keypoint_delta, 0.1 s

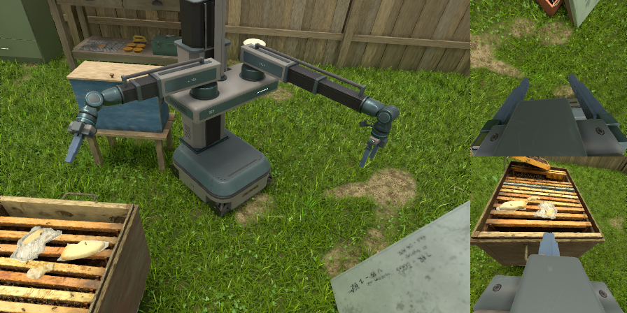R -549 697 777, -18 51 -84, -98 -6 17, 0. L 640 813 987, 0 100 0, -73 0 -68, 80. Camera 1436, 4 64 77, 100 -5 0

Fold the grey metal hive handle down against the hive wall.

R500528501500495499500495499 L500528500500500499500500499
